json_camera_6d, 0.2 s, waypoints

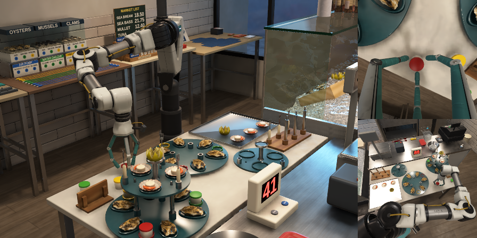R -214 191 1715, 3 93 36, -65 29 -70, 56, tips 0 -34 199, 30 17 200, -30 17 200. Base. Camera 820, -2 -93 -36
{"arm": {"position": [-0.214, 0.191, 1.715], "rotation": [0.756, 0.217, -0.617, -0.654, 0.289, -0.700], "gripper": 0.056, "thumb": [0.000, -0.034, 0.199], "index": [0.030, 0.017, 0.200], "middle": [-0.030, 0.017, 0.200]}, "base": [0.000, 0.000, 0.000]}

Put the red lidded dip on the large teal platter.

{"arm": {"position": [-0.213, 0.196, 1.717], "rotation": [0.756, 0.215, -0.618, -0.654, 0.288, -0.700], "gripper": 0.055, "thumb": [0.000, -0.034, 0.199], "index": [0.029, 0.017, 0.200], "middle": [-0.030, 0.017, 0.200]}, "base": [0.000, 0.000, 0.000]}
